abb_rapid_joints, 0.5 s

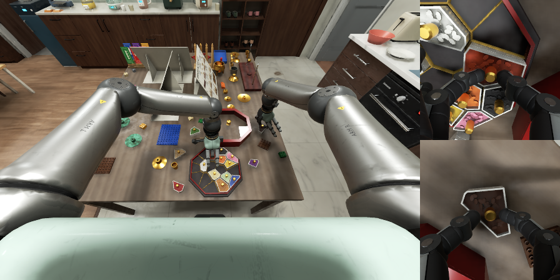R joints 84 18 -125 41 -59 10 -101, 701 -334 49, 11 -18 -98, -74 -67 4, 21, tips 0 -20 145, 23 103 129, 0 18 147, -23 103 129. L joints 85 4 -114 80 -65 2 -11, 501 -13 56, -4 -2 -100, 100 4 -4, 12, tips 0 17 145, 23 -78 145, 0 -13 147, -23 -78 145. Torso joints 792. Base. Head 0 56. Camera 128 -1 726, 56 0 -83, 0 -100 0
T_ROB_R: MoveAbsJ [83.7,18.0,-125.0,40.8,-59.0,10.3,-101.3], vmax, fine, tool0;
T_ROB_R: g_MoveTo 20.7;
T_ROB_R: Set_thumb [0.0,-20.3,145.1];
T_ROB_R: Set_index [23.0,102.9,128.6];
T_ROB_R: Set_middle [0.0,18.1,147.2];
T_ROB_R: Set_ring [-23.0,102.7,128.9];
T_ROB_L: MoveAbsJ [85.4,4.3,-113.8,79.8,-65.1,1.7,-11.0], vmax, fine, tool0;
T_ROB_L: g_MoveTo 12.2;
T_ROB_L: Set_thumb [0.0,16.7,144.7];
T_ROB_L: Set_index [23.0,-77.6,145.4];
T_ROB_L: Set_middle [0.0,-13.2,146.8];
T_ROB_L: Set_ring [-23.0,-77.9,144.9];
Set_torso [791.9];
Set_base [0.0,0.0,0.0];
Set_head [-0.1,55.7];

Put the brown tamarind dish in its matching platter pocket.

T_ROB_R: MoveAbsJ [83.3,17.8,-125.1,40.3,-58.6,10.2,-101.3], vmax, fine, tool0;
T_ROB_R: g_MoveTo 0.0;
T_ROB_R: Set_thumb [0.0,-14.9,145.2];
T_ROB_R: Set_index [23.0,102.9,128.5];
T_ROB_R: Set_middle [0.0,10.7,146.4];
T_ROB_R: Set_ring [-23.0,103.1,128.5];
T_ROB_L: MoveAbsJ [89.7,9.2,-110.5,87.8,-69.0,2.7,-7.2], vmax, fine, tool0;
T_ROB_L: g_MoveTo 37.3;
T_ROB_L: Set_thumb [0.0,28.0,144.8];
T_ROB_L: Set_index [23.0,-97.2,133.1];
T_ROB_L: Set_middle [0.0,-25.8,146.7];
T_ROB_L: Set_ring [-23.0,-96.3,133.8];
Set_head [0.0,55.6];
